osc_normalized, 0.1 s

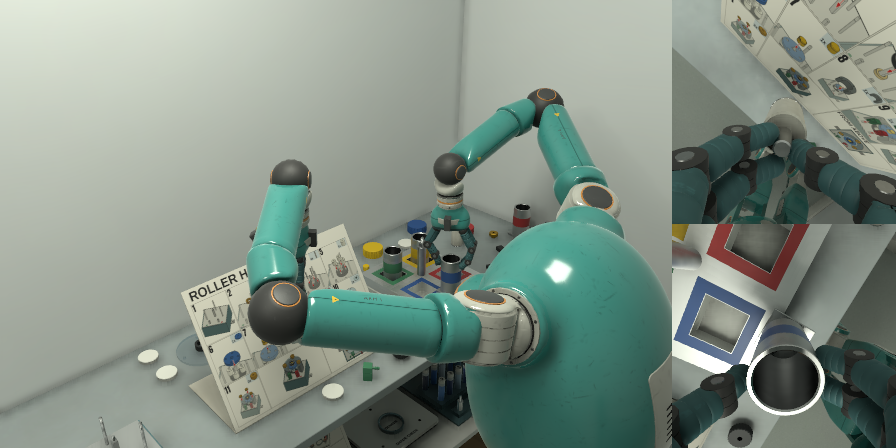R 323 -181 158, -5 -2 -100, -94 -35 5, 40, tips 0 -29 145, 12 29 147, -12 28 146. L 421 248 267, 1 1 -100, 52 -85 0, 3, tips 0 11 145, 12 -11 147, -12 -6 145. Base. Camera -336 1043 979, 56 -69 -46, -78 -62 -4

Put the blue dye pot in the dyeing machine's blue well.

[0.128, 0.008, -0.003, 0.004, 0.007, 0.023, 0.60, 0.000, 0.000, 0.000, 0.000, 0.000, 0.000, 0.000, 0.000, 0.000, 0.000, 0.000, 0.000, 0.000, 0.000, 0.000, 1.00, 0.000, 0.000, 0.000, 0.000, 0.000, 0.000, 0.000, 0.000, 0.000, 0.000, 0.000, 0.000]
